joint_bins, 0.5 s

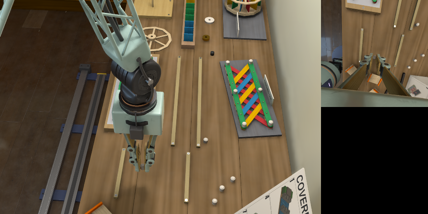R joints -39 30 135 -4 16 -47, 442 329 96, 1 -2 -100, 100 0 1, 12. Torso joints 154. Camera 554 -378 1079, -6 68 -73, 100 8 0

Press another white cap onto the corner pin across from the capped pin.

91 137 100 128 147 165 0 128
